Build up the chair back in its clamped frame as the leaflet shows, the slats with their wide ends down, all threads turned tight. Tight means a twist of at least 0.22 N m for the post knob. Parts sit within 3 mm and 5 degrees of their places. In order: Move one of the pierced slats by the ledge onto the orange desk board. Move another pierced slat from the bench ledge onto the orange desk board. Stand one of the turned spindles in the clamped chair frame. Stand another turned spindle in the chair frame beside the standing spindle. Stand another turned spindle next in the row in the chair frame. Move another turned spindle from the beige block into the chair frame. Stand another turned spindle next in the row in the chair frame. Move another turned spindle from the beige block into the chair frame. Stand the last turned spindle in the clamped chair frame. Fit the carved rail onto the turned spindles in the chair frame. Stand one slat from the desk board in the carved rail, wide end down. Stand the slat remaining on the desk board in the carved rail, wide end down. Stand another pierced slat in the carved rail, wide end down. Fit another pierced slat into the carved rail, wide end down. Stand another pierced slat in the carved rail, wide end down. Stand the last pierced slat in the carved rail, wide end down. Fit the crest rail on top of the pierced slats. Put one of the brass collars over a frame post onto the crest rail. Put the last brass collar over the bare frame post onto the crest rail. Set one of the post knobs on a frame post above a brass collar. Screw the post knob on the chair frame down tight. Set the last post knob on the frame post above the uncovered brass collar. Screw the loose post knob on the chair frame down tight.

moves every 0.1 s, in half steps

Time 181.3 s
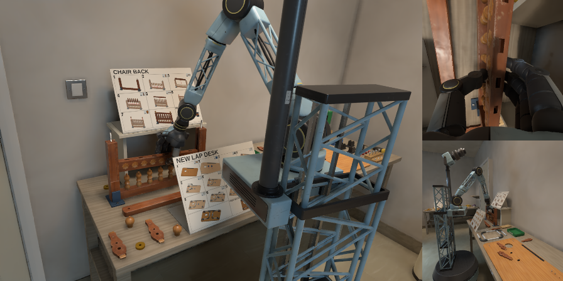C520 R451645559466593513447469579020t500479674i530524679m500523679r470521678e523477528

R499506502506500496500t500523489i500485495r500487495
R499510502504498495500
R499512502
R499510502
R499510502
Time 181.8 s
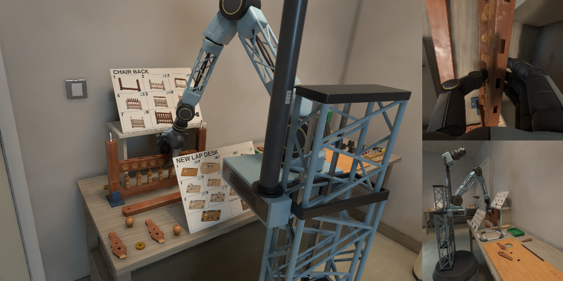C520 R451646559468594515446469578020t500480673i530524679m500523679r470522678e520477526

R499506502503500499500
hold
hold
hold
R499502502
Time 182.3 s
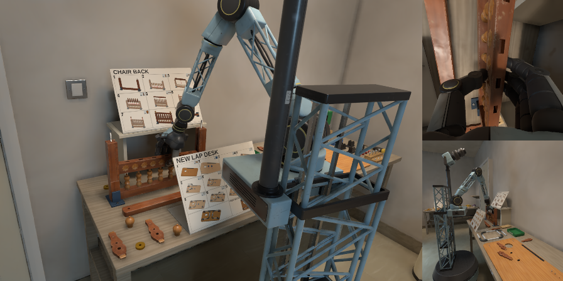C520 R451647559468594515446469578020t500480673i530524679m500523679r470522678e519478526

R499506502
R499510502
R501510503
R501510503
R499512502
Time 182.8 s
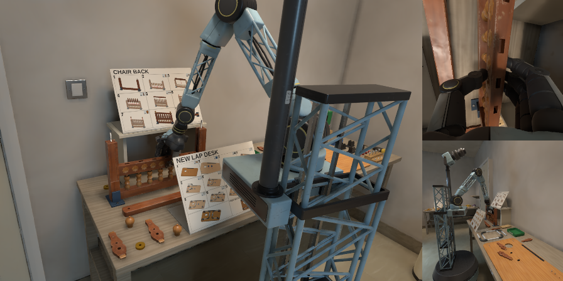C520 R451649559468594515446469578020t500480673i530524679m500523679r470522678e517479525

R499514502
R499514502
R500498500
hold
hold
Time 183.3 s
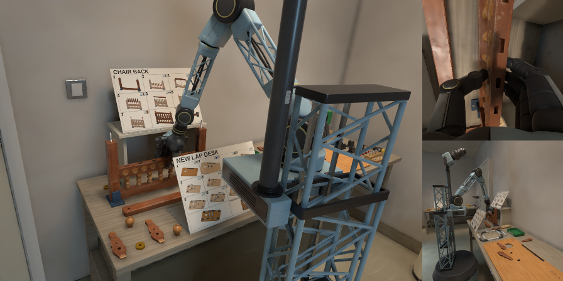C520 R451650559469594515446469578020t500480673i530525679m500523679r470522678e515479524

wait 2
Rt500522490i500484495m500484494
hold
R499500502
R499504502
R499506502
R500498500
hold
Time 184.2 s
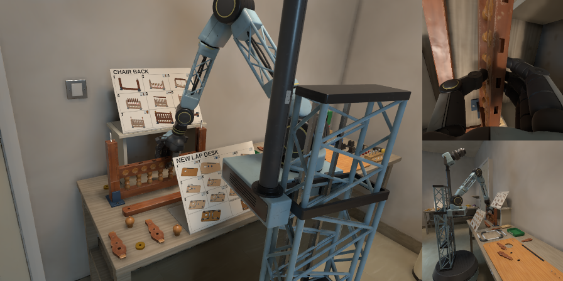C520 R451650559469594515446469578020t500480673i530524679m500523678r470522678e515479524

hold
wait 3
Rt500519492i500486495m500486495r500488496
R501500503t500508497i500494498m500494498r500495498
Rt500499500i500501500m500501500r500501500
hold
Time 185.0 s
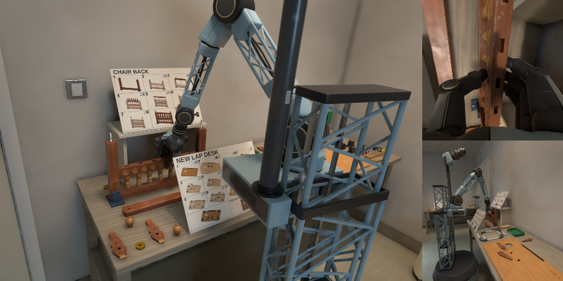C520 R451650559469594515446469578022t500479673i530525679m500524679r470522678e515479525

Ri500501500m500501500r500501500
Rt500499500i500501500m500501500r500501500
Rt500498500i500502500m500502500r500502500
R500498500t500494501i500505500m500506500r500506500
R506482496t500491501i500504499m500505499
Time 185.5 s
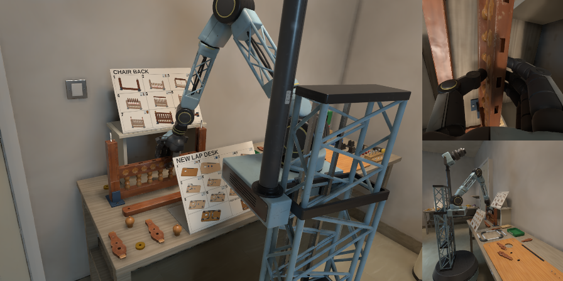C520 R451650559468594516446469578028t500475674i530528679m500527679r470525678e515479524

R514464492501500498500t500491502i500502499m500503499
R522458491t500495502
R529464491
R536476488i500497499
R548488485m500496500r500496499
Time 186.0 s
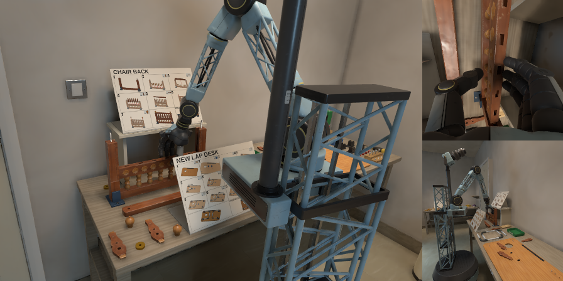C520 R457641557469594516446469578040t500468676i530531678m500531678r470535679e525472521

R549496488i500499500m500498500r500493498
R549504488r500490498
R554508486r500484496
R554512486r500477496
R544516490r500482496
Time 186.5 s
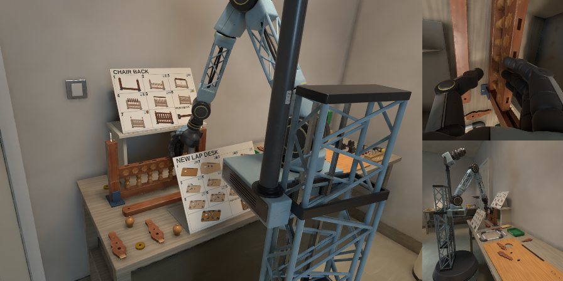C520 R468641554468593516445467577038t500468676i530530678m500529678r470545680e528469517

R544516490r500475495
R538514495497506497500r500469494
R533510502r500461492
Rr500455491
Rr500451489
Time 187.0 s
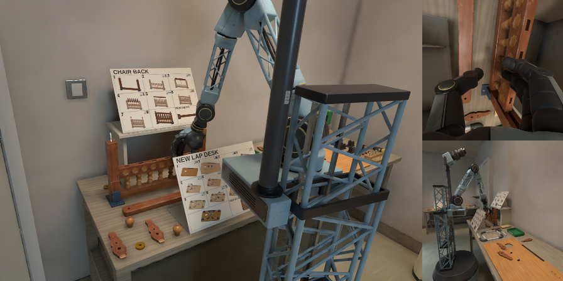C520 R471642553466593515441466573038t500468676i530530678m500529678r470554681e527469516

Rr500483499
Rt500496501i500506502m500504501r500488500
Rt500482505i500527504m500520504r500505501
R523508508t500463506i500565497m500541505r500535496
Rt500450501i500579484m500551500r500554485
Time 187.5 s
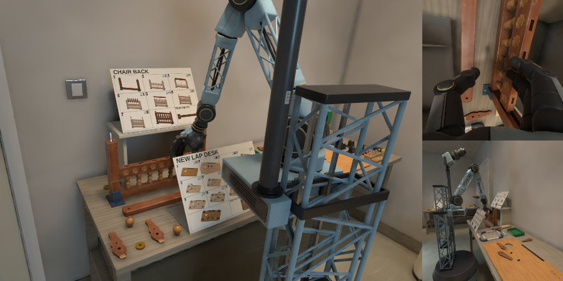C520 R472642551466593515441467573071t500454681i530556683m500548683r470562682e527469516

Rt500456496i500559481m500542495r500556480
Ri500528485m500533494r500540479
Rt500484495i500513490m500537492r500520485
R494502511t500491497i500512490m500542489r500510492
Rt500496498m500543487
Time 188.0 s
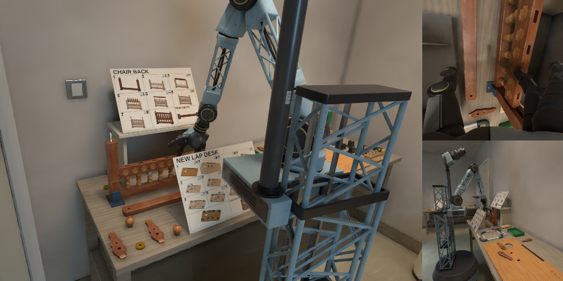C520 R475643551468594516444468577127t500409677i530619662m500560686r470621660e527469516

R497492514t500502499m500525491
R503478520t500507500m500519492
R509466522t500509500m500514493
R514468509498500499500t500510500m500496498
R511470504t500511499m500490499
